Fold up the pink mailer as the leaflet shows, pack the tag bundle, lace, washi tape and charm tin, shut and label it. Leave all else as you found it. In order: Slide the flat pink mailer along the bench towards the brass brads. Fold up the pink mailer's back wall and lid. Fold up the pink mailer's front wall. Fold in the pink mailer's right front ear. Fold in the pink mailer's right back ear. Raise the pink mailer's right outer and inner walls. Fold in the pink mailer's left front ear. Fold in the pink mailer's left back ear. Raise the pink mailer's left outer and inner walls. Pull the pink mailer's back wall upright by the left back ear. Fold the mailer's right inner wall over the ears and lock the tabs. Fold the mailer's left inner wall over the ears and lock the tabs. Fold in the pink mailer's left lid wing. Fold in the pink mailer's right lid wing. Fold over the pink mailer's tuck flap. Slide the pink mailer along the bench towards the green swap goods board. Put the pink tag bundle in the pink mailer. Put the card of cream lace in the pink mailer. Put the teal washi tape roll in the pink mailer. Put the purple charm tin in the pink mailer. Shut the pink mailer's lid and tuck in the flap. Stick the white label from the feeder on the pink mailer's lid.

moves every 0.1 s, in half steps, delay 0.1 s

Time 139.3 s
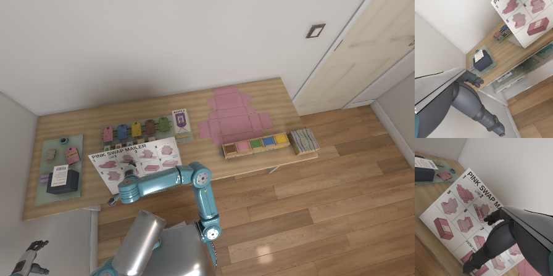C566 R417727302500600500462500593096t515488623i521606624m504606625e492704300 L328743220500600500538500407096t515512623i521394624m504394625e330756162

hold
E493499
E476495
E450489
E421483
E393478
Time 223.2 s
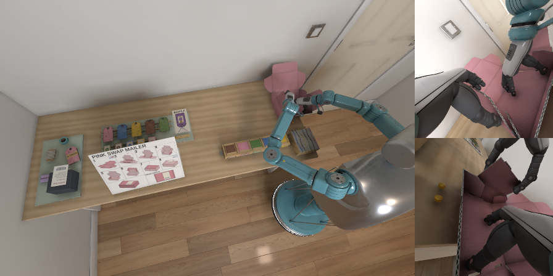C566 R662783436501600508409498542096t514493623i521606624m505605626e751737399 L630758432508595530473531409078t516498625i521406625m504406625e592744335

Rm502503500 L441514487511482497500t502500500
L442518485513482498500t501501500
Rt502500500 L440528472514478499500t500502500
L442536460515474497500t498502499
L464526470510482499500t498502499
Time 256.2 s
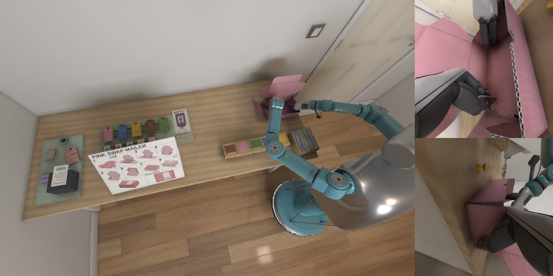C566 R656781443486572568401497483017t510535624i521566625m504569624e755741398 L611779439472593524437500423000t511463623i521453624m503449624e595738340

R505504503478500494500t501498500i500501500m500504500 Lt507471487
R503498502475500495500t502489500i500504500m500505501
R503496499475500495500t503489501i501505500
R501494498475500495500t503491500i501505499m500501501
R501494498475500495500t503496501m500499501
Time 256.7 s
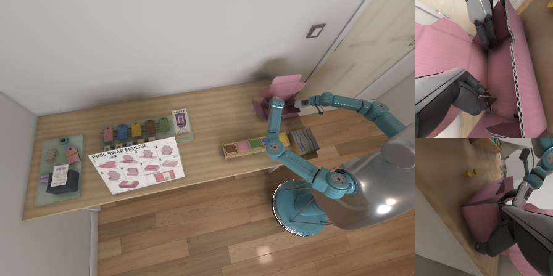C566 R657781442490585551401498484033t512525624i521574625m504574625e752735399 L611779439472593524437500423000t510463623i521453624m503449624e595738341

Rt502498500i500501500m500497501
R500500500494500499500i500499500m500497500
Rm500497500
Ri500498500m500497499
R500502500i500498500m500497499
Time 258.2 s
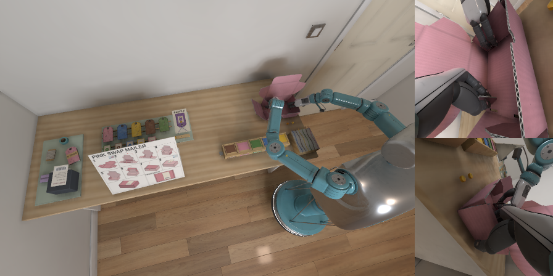C566 R657781441492590543401499484028t515532624i521575625m504573625e750733400 L611779439472593524436500423000t510463623i521453624m502449624e595738341

Rt500503500
Rt500503500m501500500
Rt500503500
Rt500503500
Rt500503500
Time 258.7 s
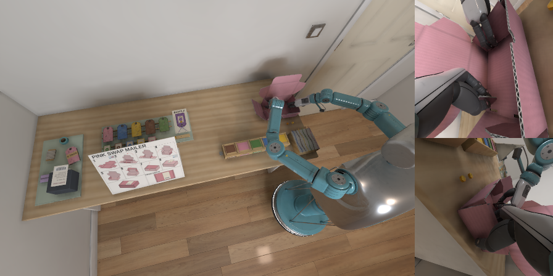C566 R657781441492590543401499484024t515536624i521576625m505574625e750733400 L611779439472593524436500423000t510463623i521453624m502449624e595738341

Rt500503500
Rt500503500m499500500
Rt501509496i499493499m500496499
Rt502521490i499485497m500492498 Lt507471486m503511493
Rt504529485i499478495m500488497
Ri500483496
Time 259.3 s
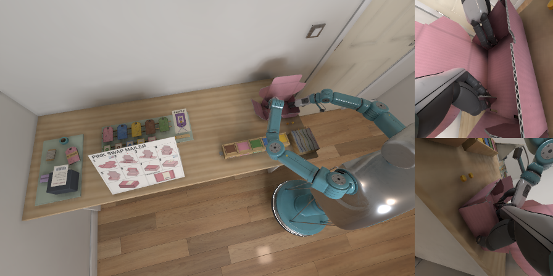C566 R657781442492590543401499484011t516543622i521569624m504569624e750734400 L610779439472593524437500423000t511463623i521453624m506449623e595738341

Rt503522489m500493498 Lm497508496
Ri499488496m500494498
Rt503522489
Ri499487496m500493498 Lm501510495
hold
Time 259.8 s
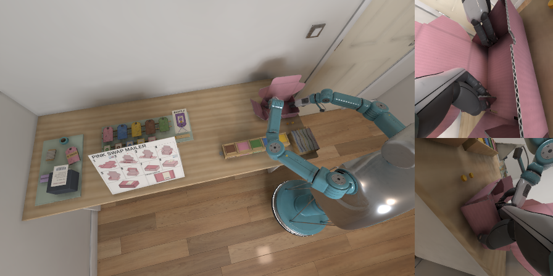C566 R657781442492590543401499484004t516547621i520566624m504566623e750734400 L610779439472593524437500422000t510463623i521453624m503450624e595738340

Rt503522489m501492498
hold
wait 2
R494498499503498495500
R494500499504498489500
R494500499503500486500
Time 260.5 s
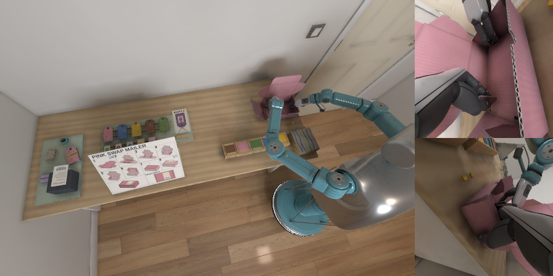C566 R657781442493590543401501484004t516547622i521566624m505566624e749733400 L610779439471593524437500422000t510463623i521453624m506450624e595738340

R492500498502500485500
R494502499502500485500
R494504499502500485500
R494504499503500483500
R494506499504500484500t501523488i500486496
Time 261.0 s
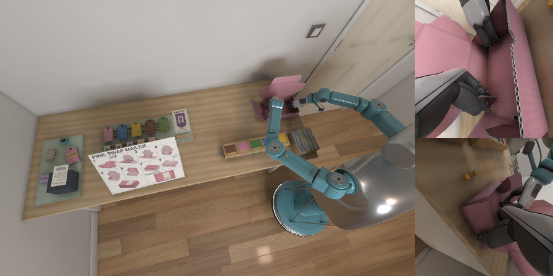C566 R657781442505589546402514484004t516546622i521565624m505565624e743730399 L610779439471593524437500422000t510463623i521453624m506450624e595738340

R496506500503500490500
hold
R498506499
hold
hold
R497510498501500491500
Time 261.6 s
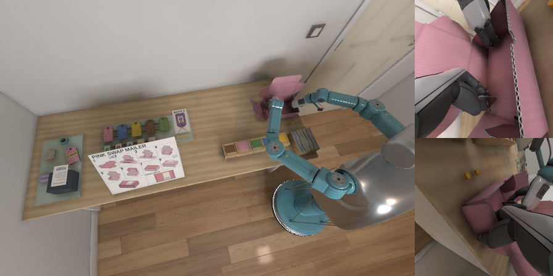C566 R657781442511587547403521485004t516546623i521565624m505564623e740728399 L610779439471593524437500422000t510463623i521453624m506450624e595738340

R496512500502500485500 Lt508470486
R496514500501500482500
R498516499503500483500t501525486i500488496m500496498
R498516499502500488500
hold
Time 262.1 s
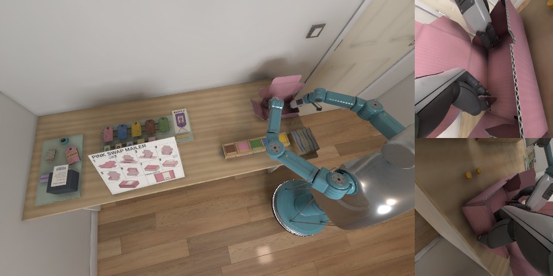C566 R656781442519585549406530485004t516544623i521564623m505563623e734727397 L610779439471593524437500422000t511463623i521453624m506450624e595738340

hold
L502500501t506478491i499513493m499508495
L500498500t502492498i499504498m499502499
L498494499t500501500i501500500m500499500
Rt500527485i500489497m500498499 L496484500500502500500t500501500i501499500m500499500
L492460498500516500500t500501500i501499500m501498500
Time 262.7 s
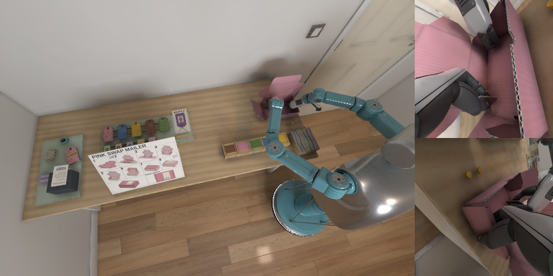C566 R656781441521584549406532486004t516544623i521564623m505563623e733726397 L610779439472593523437500423000t510464623i520451625m506449624e595738340

L490438494500528500500t501501500i500498500m501498500
L491430488500524496500t501505500i501492500m501494500
L499438481498510492500t503512500i500486500m499487501
L510464478497490489500t504512501i500483501m499486501e479484484
L516486479498474487500t503506501i500487501m498489501
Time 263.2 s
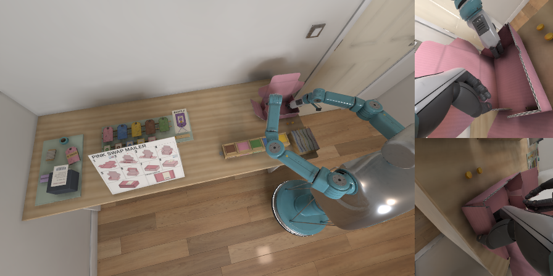C566 R656781441521584549406531486004t516544623i520564623m505563623e733726397 L609765436478594527426502433012t511470624i521444624m507442624e592732340

L516500479499466486500m498494500
L516502479499466486500t501499500i500497500
L516502479498466487500t501499500m499499500
L516502479498466487500
L519502479498466487500
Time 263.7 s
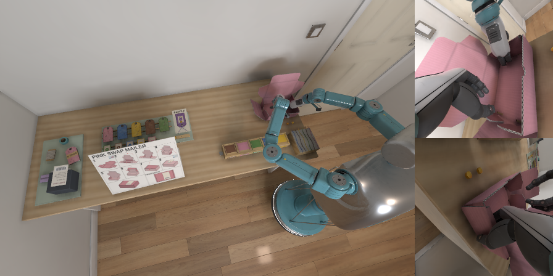C566 R656781441521584549406531486004t516544623i520564623m505563623e733726397 L614763430482596521447509415030t515476624i521431625m504431625e587733334

L518500480498466487500
Rt499527486 L518500480498464487500
L516502479499464486500
L517502478499466486500
L517500478498466487500
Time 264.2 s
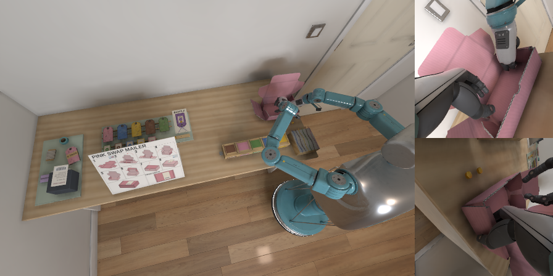C566 R656781441521584549406531486004t516544623i520564623m505563623e733726397 L619763423488598515478512403030t515476624i521431625m504431625e586736331

L517500478498466487500
L518502480498466487500
L518508480498466487500
L517518482498468487500e506510501
L510536487498480492500
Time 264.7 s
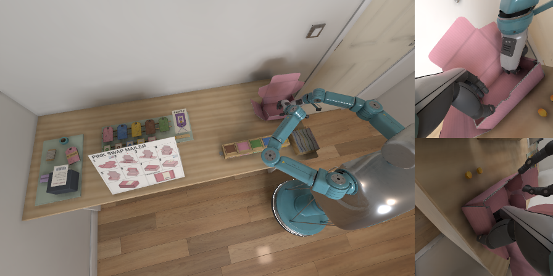C566 R656781441521584549406532486004t516544623i520564623m505563623e733726397 L624763417495599512510512401030t515476624i521431625m504431625e587738331

L503548495
L500550500498498499500
L499540502
L499524502
hold
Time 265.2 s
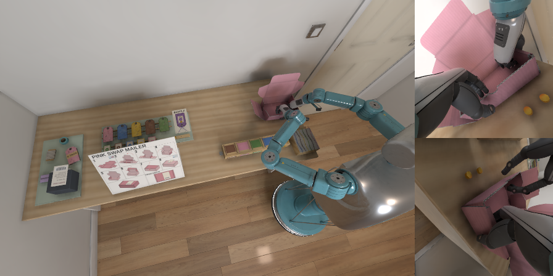C566 R656781441521584549406532486004t516544623i520564623m505563623e733726397 L626773415498599510520510402030t515476624i521431625m504431625e588743329

Rt498527485m500498500
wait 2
Lt500495500i500505500m500505500
hold
Lt500495500i500505500m500505500
Lt500495500i500505500m500505500
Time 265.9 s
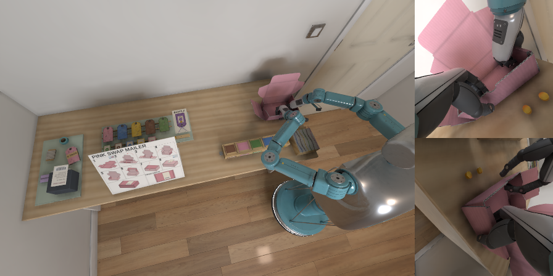C566 R656781441521584549406531486004t515544623i520564623m504563623e733726397 L625774415498599510519510402022t515472624i521435625m504435625e588743329

Lt500496500i500505500m500505500
Lt500496500i500505500m500505500
Lt500496500i500505500m500505500
Lt500495500i500505500m500505500
Lt500495500i500506500m500505500
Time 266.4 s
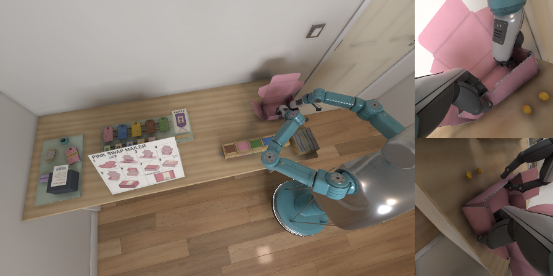C566 R656781441521584549406531486004t515544623i520564623m504563623e733726397 L625774415498599510519510402009t515466624i521442626m504442625e588743329

Lt500495500i500506500m500505500
Lt500495500i500505500m500505500
Li500503500m500501500
Lt501491497i499507497m500503498
Lt502481492i499513494m500506496
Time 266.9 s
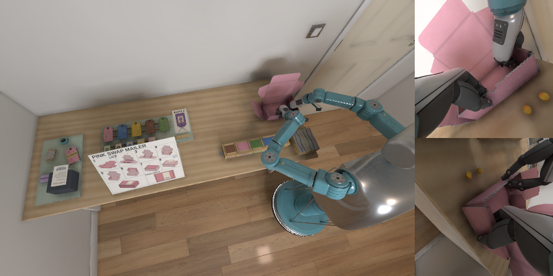C566 R656781441521584549406531486004t515544623i520564623m504563623e733726397 L625773415498599510519511402000t515462625i521447626m504446626e588743329

Lt503474488i498518491m500509495
hold
Li497518492m501509496
hold
hold
hold
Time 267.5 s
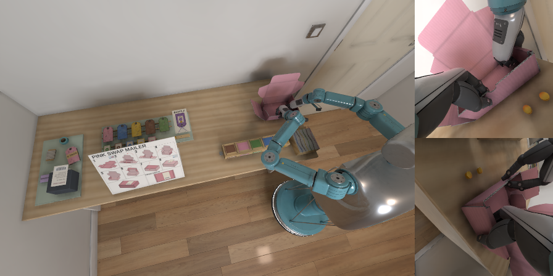C566 R656781441521584549406531486004t515544623i520564623m504563623e733726397 L625774415498599510520511403000t516460624i523449626m504447625e588743329

L501502503498500499500
L499502506492500498500
L499502509489500498500
L498502511488500498500
Rt497527485i501489497 L498502511488502497500
L498502511488502497500
